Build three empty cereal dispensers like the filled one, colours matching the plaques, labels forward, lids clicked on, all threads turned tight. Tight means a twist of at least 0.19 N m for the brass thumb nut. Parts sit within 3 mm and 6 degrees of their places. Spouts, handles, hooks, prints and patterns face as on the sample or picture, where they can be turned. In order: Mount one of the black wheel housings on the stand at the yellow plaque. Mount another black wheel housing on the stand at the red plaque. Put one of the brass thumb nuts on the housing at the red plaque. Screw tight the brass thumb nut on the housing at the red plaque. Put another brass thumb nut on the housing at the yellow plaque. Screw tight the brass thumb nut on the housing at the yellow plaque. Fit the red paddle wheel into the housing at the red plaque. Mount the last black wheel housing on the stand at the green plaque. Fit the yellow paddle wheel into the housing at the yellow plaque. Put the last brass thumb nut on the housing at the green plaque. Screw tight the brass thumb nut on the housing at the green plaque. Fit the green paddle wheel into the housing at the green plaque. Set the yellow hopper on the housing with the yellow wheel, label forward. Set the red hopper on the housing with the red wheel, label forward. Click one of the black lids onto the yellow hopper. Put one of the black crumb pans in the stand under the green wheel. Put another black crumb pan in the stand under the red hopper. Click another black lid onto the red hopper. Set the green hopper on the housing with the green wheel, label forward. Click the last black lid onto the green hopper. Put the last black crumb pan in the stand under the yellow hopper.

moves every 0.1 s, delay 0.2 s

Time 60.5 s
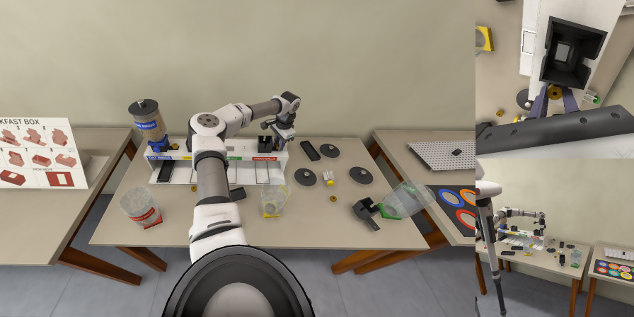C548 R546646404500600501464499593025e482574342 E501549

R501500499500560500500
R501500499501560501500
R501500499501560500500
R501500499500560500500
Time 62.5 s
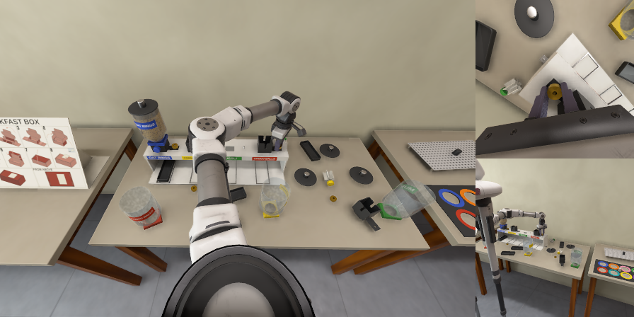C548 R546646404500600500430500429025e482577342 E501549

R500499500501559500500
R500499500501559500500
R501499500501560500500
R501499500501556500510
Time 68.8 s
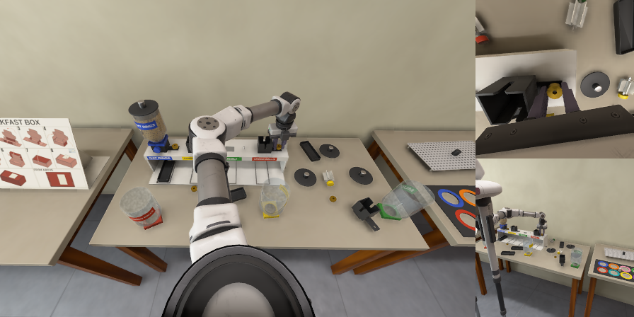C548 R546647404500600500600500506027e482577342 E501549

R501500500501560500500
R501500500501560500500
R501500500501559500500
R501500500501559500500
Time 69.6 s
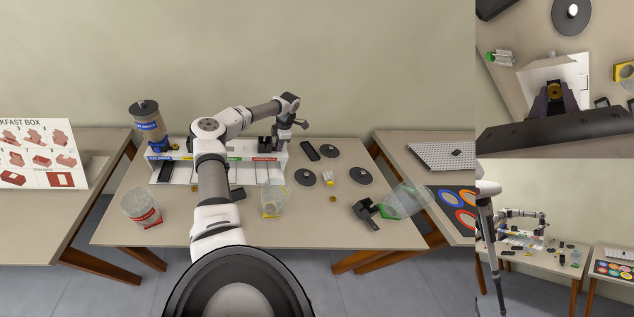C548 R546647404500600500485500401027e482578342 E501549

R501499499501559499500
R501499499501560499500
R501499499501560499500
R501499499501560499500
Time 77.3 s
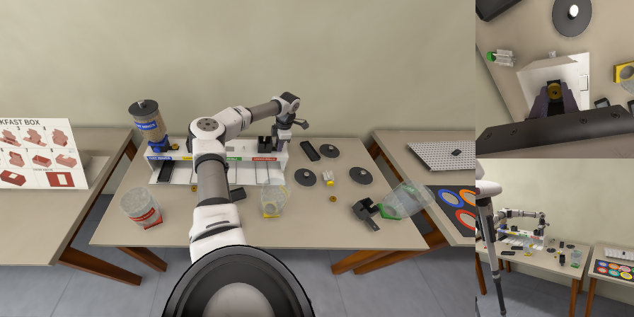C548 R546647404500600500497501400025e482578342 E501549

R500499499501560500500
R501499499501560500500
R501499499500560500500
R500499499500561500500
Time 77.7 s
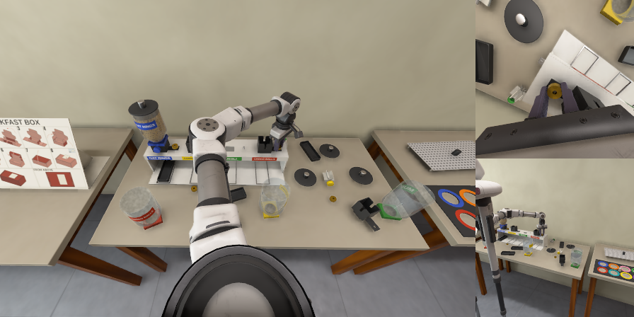C548 R546647404500600501417500444025e482578342 E501549

R500499499500557500500
R500499499500537500500
hold
R501499499500503500500
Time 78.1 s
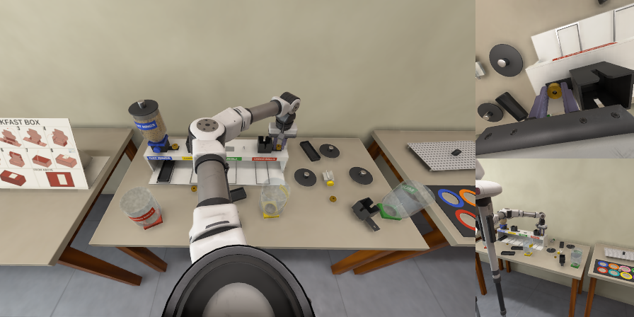C548 R546647404500600500402500520025e482578342 E501549

hold
R501499499501505500500
R500499499501524500500
R500499499500541500500
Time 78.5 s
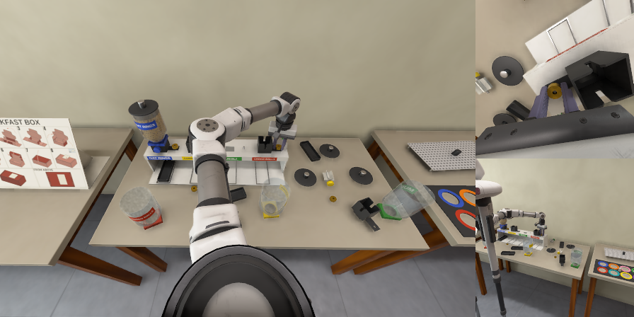C548 R546647404500600500403500526025e482578342 E501549

R500499499500534501500
hold
hold
hold
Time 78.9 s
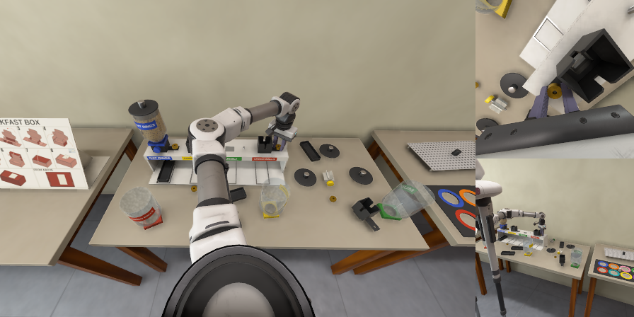C548 R546647404500600501421500561025e482578342 E501549

R501499499500501500510
R501499499500501500509
hold
hold
hold
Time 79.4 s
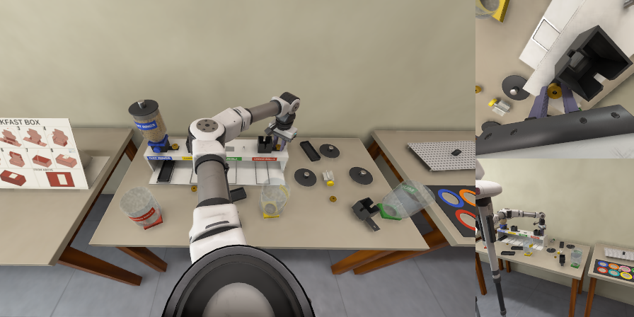C548 R546647404500600501422500563025e482578342 E501549

R499500501
R499500501500487500500e500503500
R499500500500465500500
R500500500500448500500
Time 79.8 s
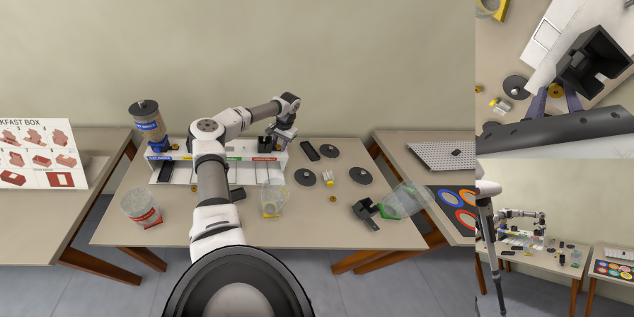C548 R547647404500600501423500563034e482578342 E501549

R500500500500442500500
R500500500500440500500
R500500500500440500500
R500500500500441499500
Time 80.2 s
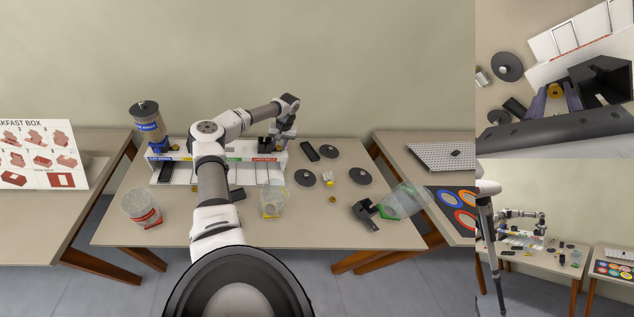C548 R546648404500600501400500496034e482579342 E501549

R500499500500441499500
R500500500499440499500
R500500500499440500500
R500500500499441500500
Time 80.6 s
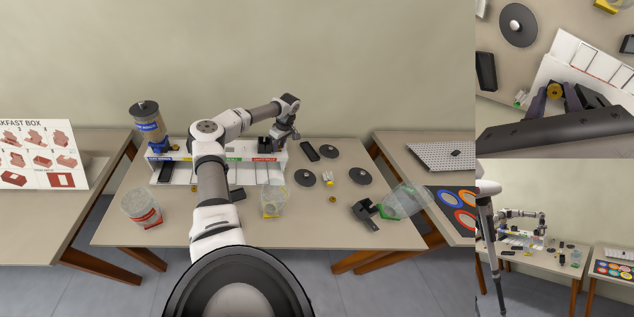C548 R546648404500600501428501430034e481579342 E501549

R500500500500441500500
R500500500500440500500
R500500500500440500500
R500500500500441499500
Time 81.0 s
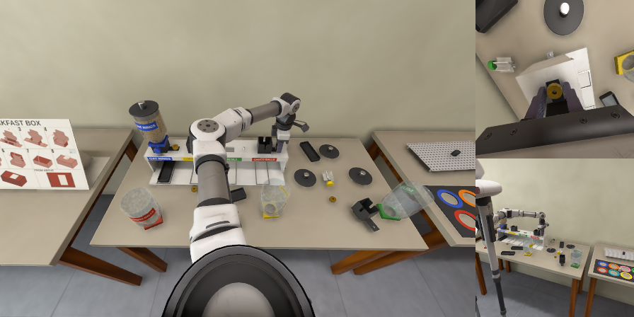C548 R546648404500600501514501401034e482579342 E501549

R500500500500441499500
R500500500500440500500
R500500500500440500500e500501500
R500500500500441500500
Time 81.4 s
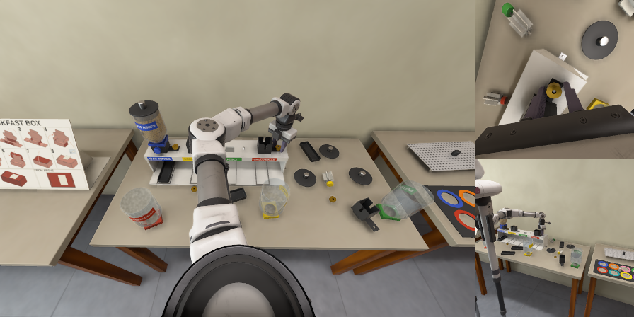C548 R546648404500600501577500436034e481578342 E501549

R500500500500441499500
R500500500499441499500
R500500500499440499500
R500500500499440500500
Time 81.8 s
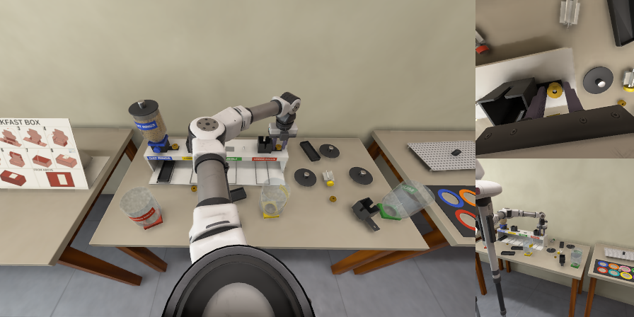C548 R546647404500600501597500524034e481577342 E501549

R501500500500441500500
R500500500500441500500
R500500500500440500500
R499500500499440500500
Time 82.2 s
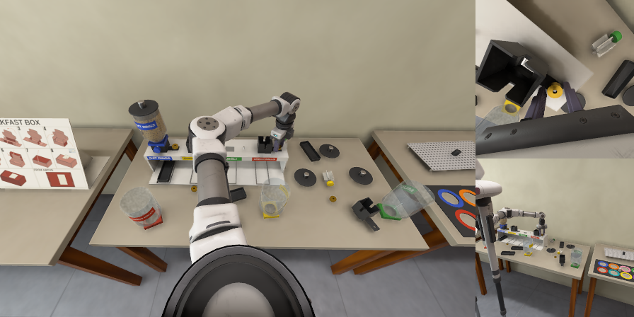C548 R547647404500600501556499583034e482577342 E501549

R500500500499441500500
R500500500500453500500
R500500500500475500500e499503500
R500500500
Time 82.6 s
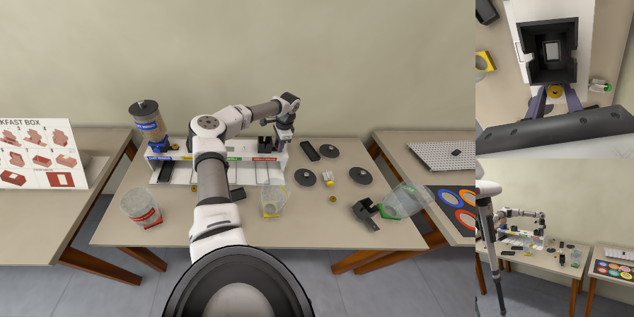C548 R546647404500600501475499597034e482576342 E501549

hold
R500500500500500500483
hold
hold
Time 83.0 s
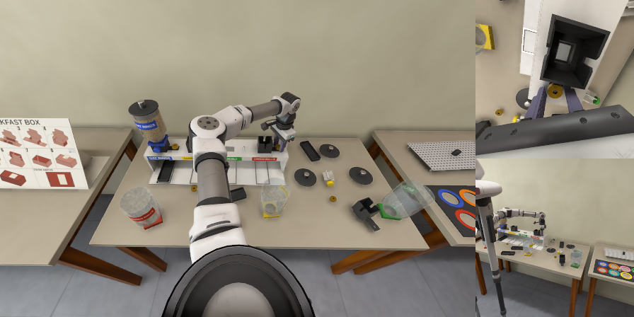C548 R546647404500600501455499589034e482576342 E501549

hold
hold
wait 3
R501500499500524500500
R501500499500547500500
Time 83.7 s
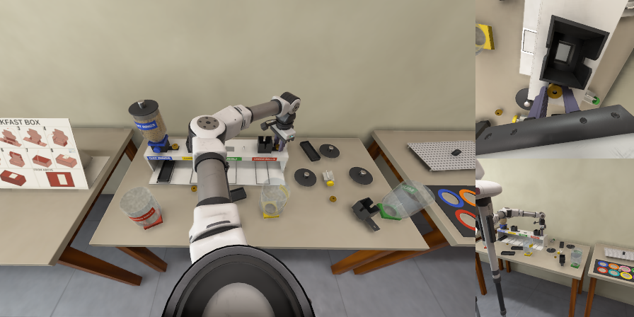C548 R546647404500600501454499589027e482576342 E501549

R501500499500559500500
R500500499500560500500
R501500499501560500500
R501500499501560500500
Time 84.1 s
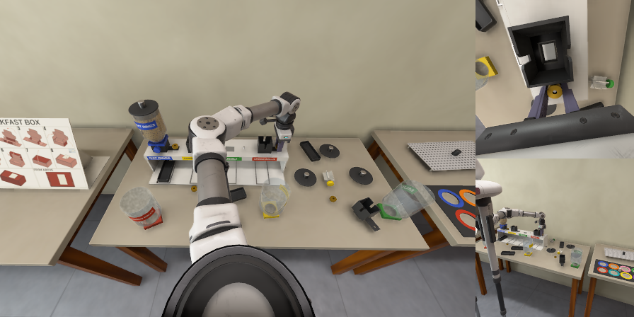C548 R546647404500600501504499600027e482577342 E501549

R501500499501561500500
R501500499501561500500
R501499499501560500500
R501499499501560500500
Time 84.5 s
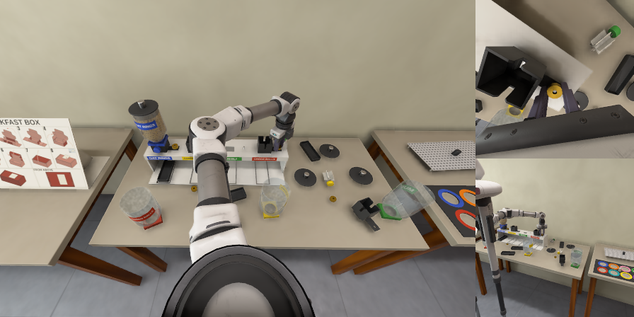C548 R546647404500600500577500564027e482577342 E501549

R501499499501561500500
R501499499501561500500
R500499499501560500500
R500499499501560500500
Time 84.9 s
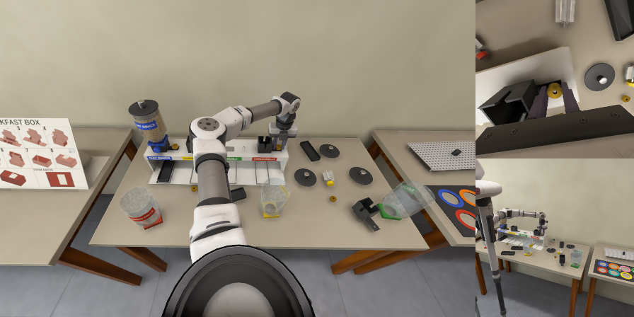C548 R546647404500600500599500486027e482577342 E501549

R500499499501560500500
R501499499500560500500
R501499499501560500500
R500499499501561500500
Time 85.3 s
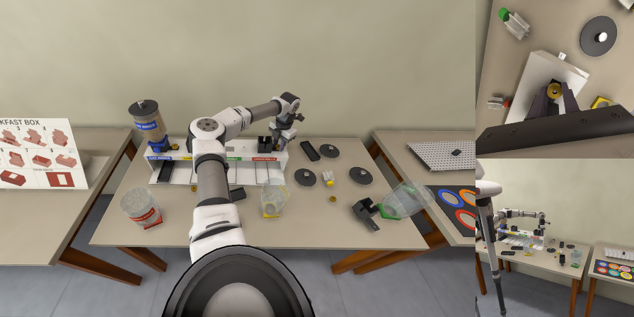C548 R546647404500600501547500412027e482578342 E501549

R500499499501561501500
R500499499501560501500
R500499499501560500500
R500499499501560500500
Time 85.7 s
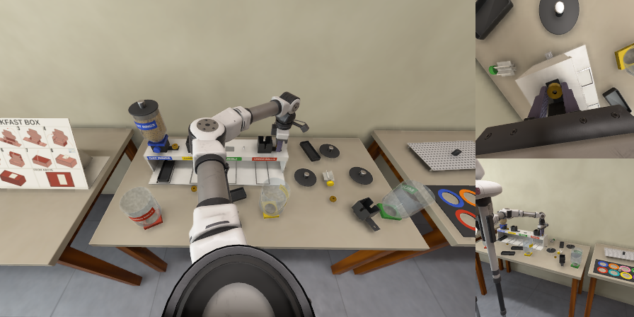C548 R546647404500600500475500403027e482578342 E501549

R500499500501560500500
R501499500501560500500
R501499500501560500500
R501499500501556500500
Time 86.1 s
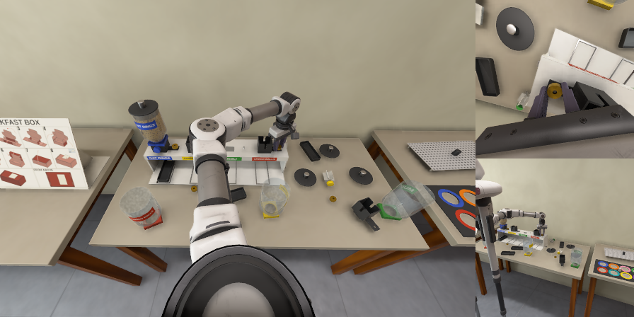C548 R546647404500600500407500463027e482578342 E501549

R500499500501537500500
hold
hold
hold
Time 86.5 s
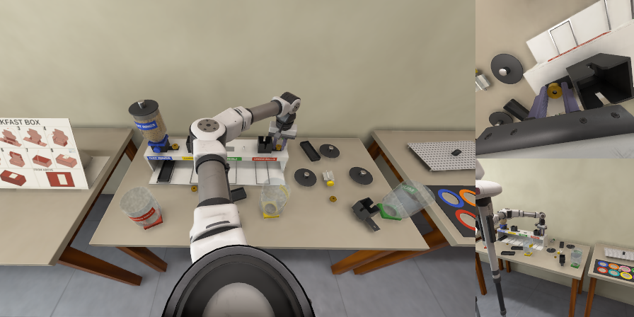C548 R546647404500600500403500524027e482578342 E501549

R501499500501523500500
R501499500501543500500
R501499500501536500500
hold
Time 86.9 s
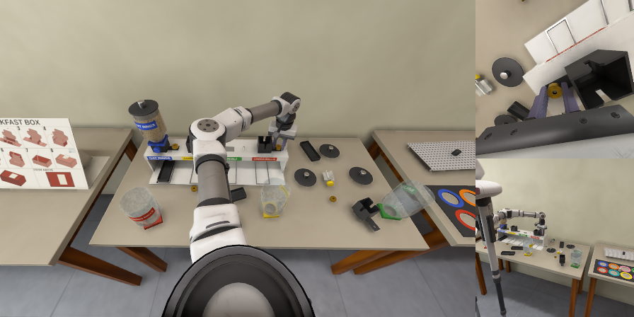C548 R546647404500600500407499536027e482578342 E501549

hold
hold
R501499500500500500510
R501499500500500500508
hold
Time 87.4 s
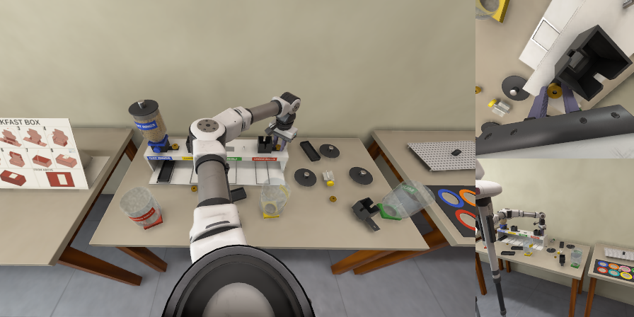C548 R546647404500600500423500563027e482578342 E501549

hold
R499500500500487500500
R499500500500465500500
R499500500500447500500e498502499
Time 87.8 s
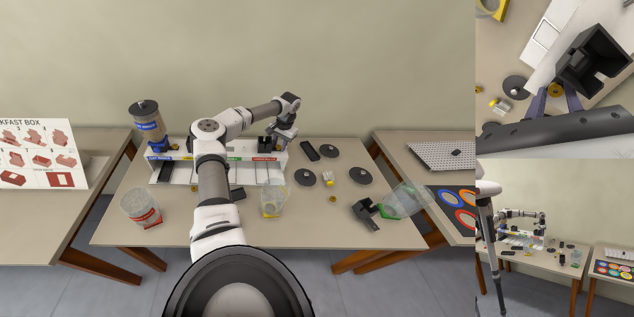C548 R547647404500600500422500563035e482578342 E501549

R500500500500441499500
R500500500500441499500
R500500500500441500500
R500500500500440500500
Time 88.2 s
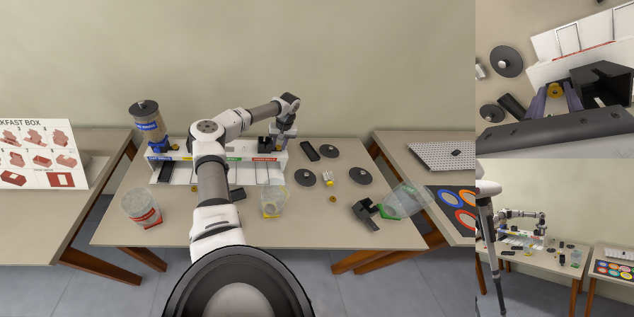C548 R546647404500600501400500496035e482579342 E501549

R500500500500440500500
R500500500499440499500
R500500500499441499500
R500500500500441500500
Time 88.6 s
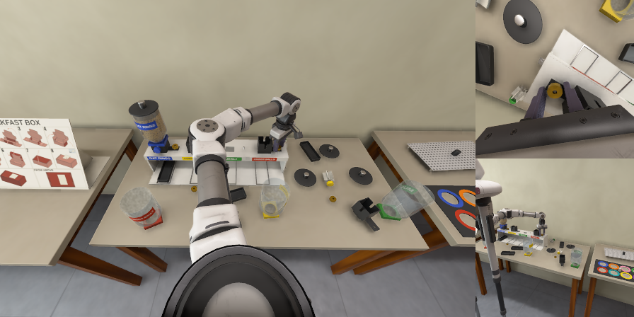C548 R546647404500600501436501423035e482579342 E501549

R500500500500441500500
R500500500500440500500
R500500500500440499500
R500500500500440499500
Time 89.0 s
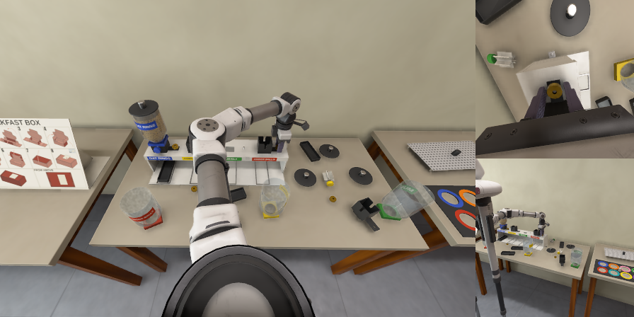C548 R546647404500600501525501403035e482578342 E501549

R500500500499441500500
R500500500499441500500e501503500
R501500500500441500500
R500500499500440500500
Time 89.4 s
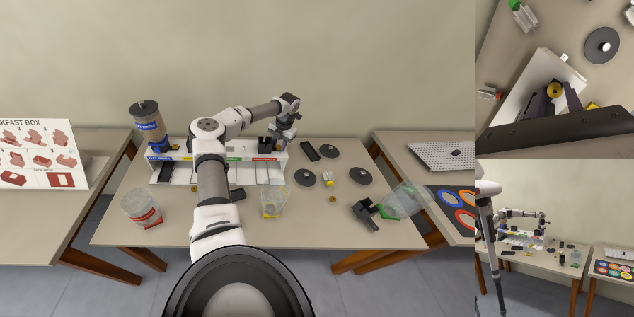C548 R546647404500600501588500453035e482578342 E501549

R500500500500440500500
R500500500500441499500
R500500500500441499500
R499500500500440500500
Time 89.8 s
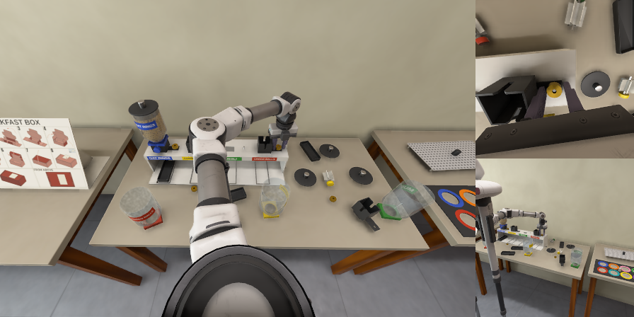C548 R547647404500600501594500535035e482577342 E501549

R500500500499440500500
R501500500499441500500
R500500500500441500500
R500500500500440500500
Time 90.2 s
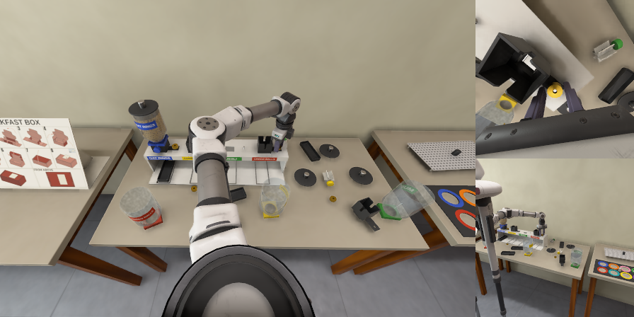C548 R547647404500600500537500593035e482577342 E501549

R499500500500440500500
R500500500500453500500
R500500500500476500500
hold
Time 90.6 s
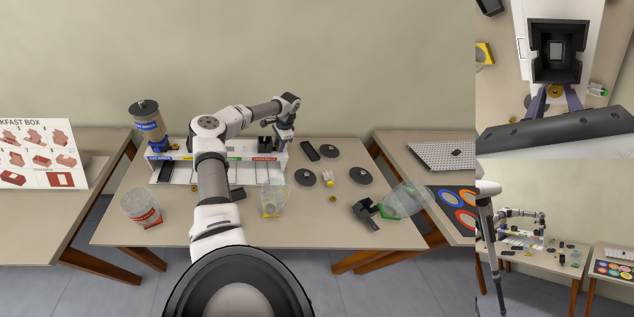C548 R546647404500600501466499594035e482576342 E501549

hold
R500500500500500500482
hold
hold
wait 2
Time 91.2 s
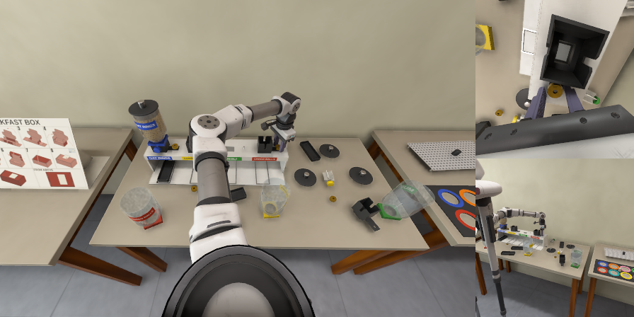C548 R546647404500600501455499589035e482576342 E501549

hold
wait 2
R500500499500523500500
R500500499500546500500
R500500499500559500500
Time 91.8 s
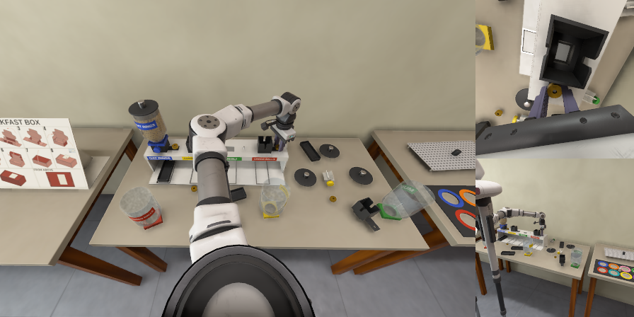C548 R546647404500600501457499590025e482576342 E501549

R500500499500561500500
R500500499500562500500
R500500499500562501500
R500500499501563501500
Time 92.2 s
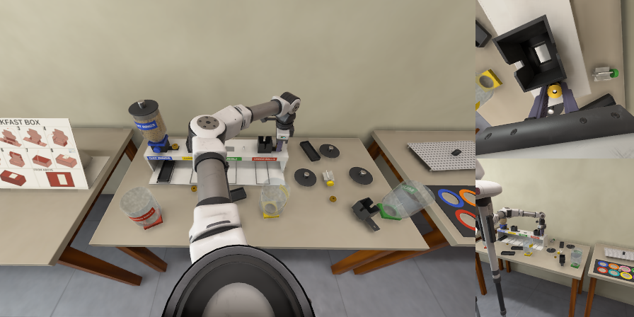C548 R546647404500600501523499597025e482576342 E501549

R500500499501563500500
R500500500500563500500
R500500500500562500500
R500500500501563500500
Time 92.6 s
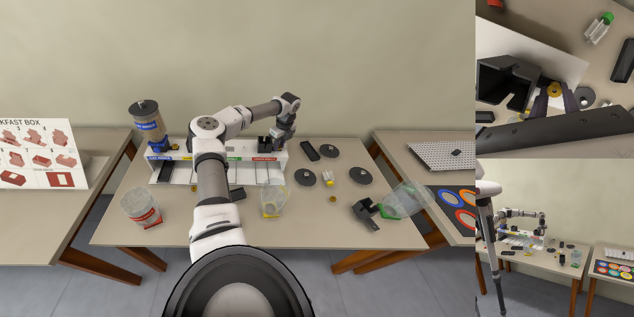C548 R546647404500600501588499548026e481577342 E501549

R500500501501562500500
R501500501501562500500
R501500500500562501500
R501500499500562500500
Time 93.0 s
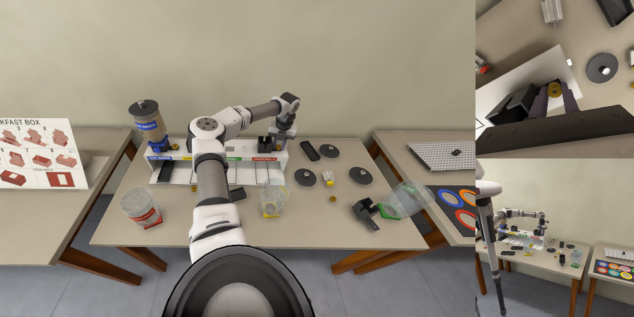C548 R546647404500600501594500467027e482577342 E501549

R500500499500562500500
R500500499500561500500
R501500500500561500500
R501500500500562500500
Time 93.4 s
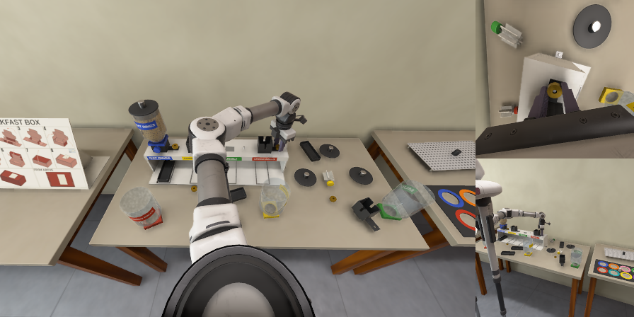C548 R546647404500600501538501408027e482577342 E501549

R500500499500562500500
R499500500501561500500
R500500500501562500500
R500500500501562501500
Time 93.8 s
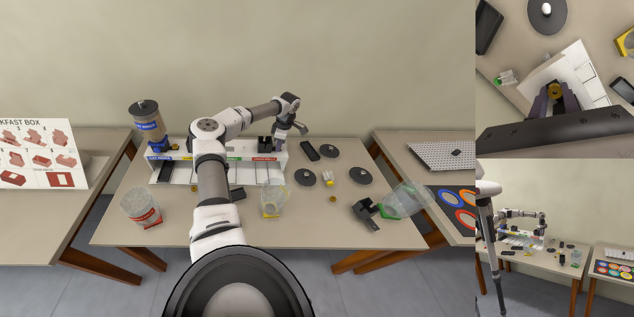C548 R546647404500600501457501410027e482578342 E501549

R500500500500561501500
R500500500500561501500
R500500500500559500500
R500500500501540500500
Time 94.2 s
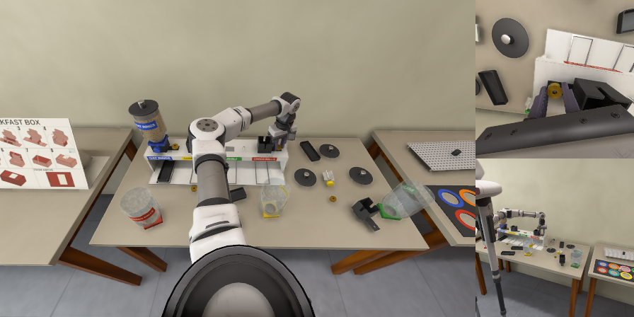C548 R546647404500600501404500471027e482578342 E501549

hold
hold
R501500500500502500500
hold
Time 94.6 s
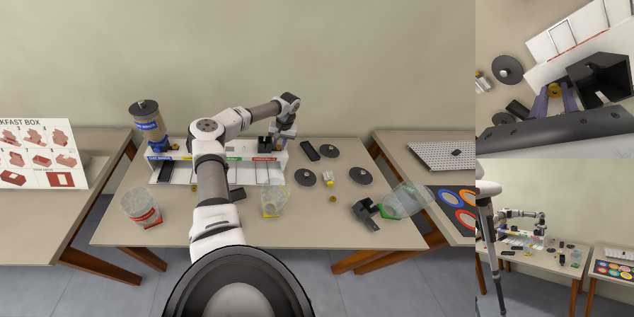C548 R546647404500600501403500525025e481578342 E501549

R501500500500502500510
R501500500500502500509
hold
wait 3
R499500500
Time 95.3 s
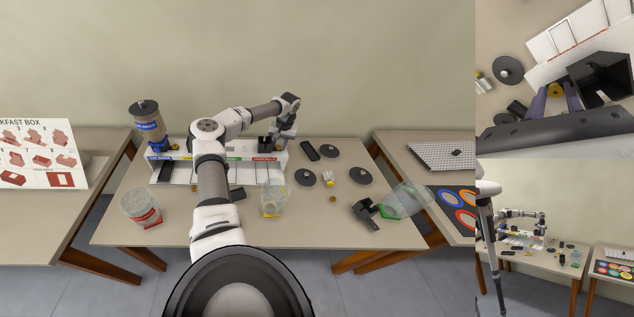C548 R547647404500600501403500526034e482578342 E501549

hold
hold
hold
R500489500
R500477500
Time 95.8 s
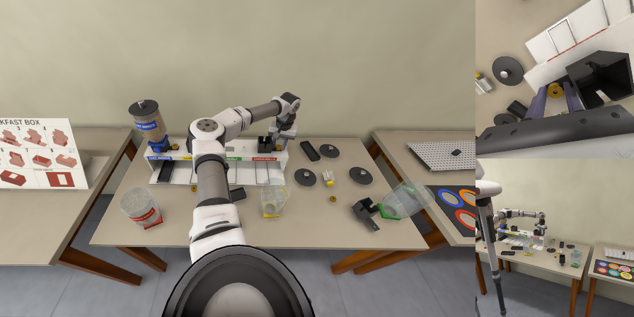C548 R546647404500600501404500526034e482578342 E501549

R499465500
R497461499500500500515
R489466495500499500500e488486497
R479475490500497500500
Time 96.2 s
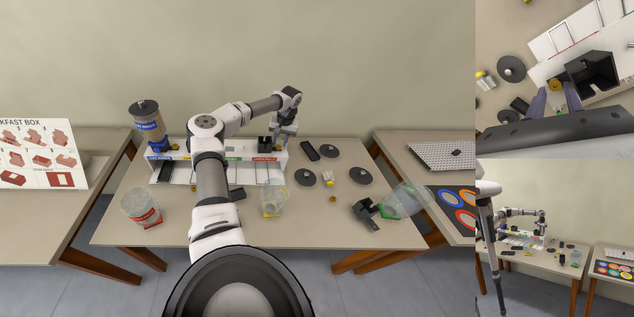C548 R546637404500600501404500526034e480572342 E501549

R464488485499495500500
R454496481499494500500
R449504479499492500500
R449509478500491500500
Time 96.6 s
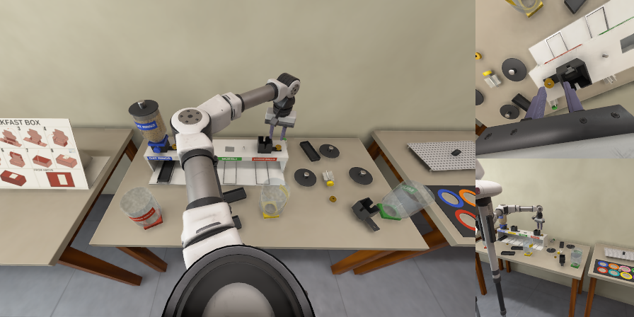C548 R536628399500600501402500522034e467569337 E501549

R449513479500490500500
R449515480500489500500
R449516481499488500500
R450517482499488500500
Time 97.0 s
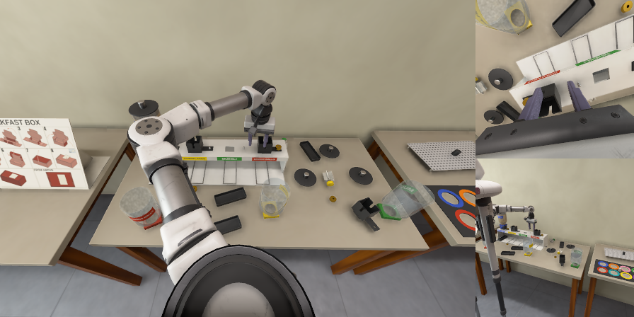C548 R515632390500600501400500509049e448570326 E501549

R450518483499488500500
R450520483500487500500
R450521483500488500500
R450522484500488500500
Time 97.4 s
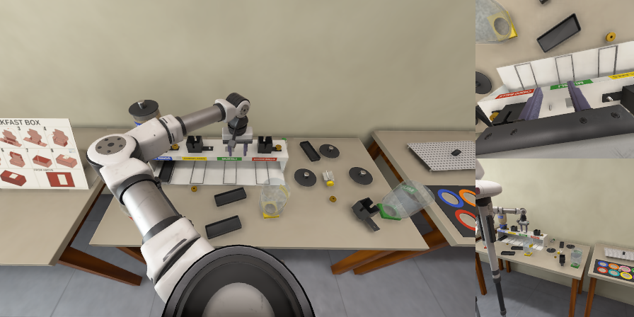C548 R497638384500600501400500494049e437572317 E501549

R451523485500489500500
R452525485500489500500
R453526486500490500500
R453528487500492500500e485517471
